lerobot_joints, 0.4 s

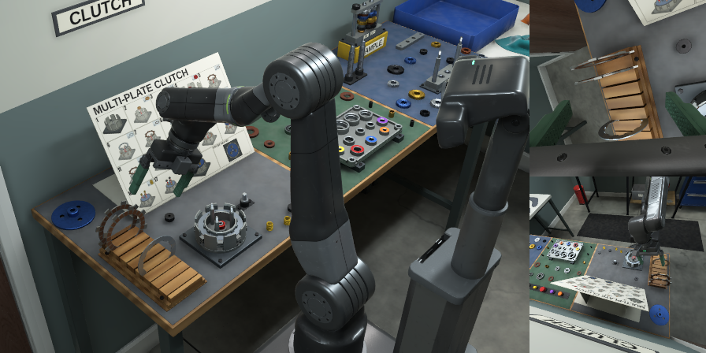R joints -3 22 90 30 57 2, 528 60 1029, 22 43 -87, -17 -87 -47, 110. Torso joints 434. Base. Camera -395 713 1945, 53 -58 -62, -73 -69 2
{"j1.pos": -2.7, "j2.pos": 21.6, "j3.pos": 89.9, "j4.pos": 30.1, "j5.pos": 57.0, "j6.pos": 1.7, "grip.pos": 100, "t1.pos": 434.2, "forward.pos": 0.0, "left.pos": 0.0, "turn_left.pos": 0.0}

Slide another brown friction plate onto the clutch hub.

{"j1.pos": -10.6, "j2.pos": 23.2, "j3.pos": 92.5, "j4.pos": 25.9, "j5.pos": 42.7, "j6.pos": -2.2, "grip.pos": 100, "t1.pos": 434.2, "forward.pos": 0.0, "left.pos": -0.1, "turn_left.pos": 0.0}
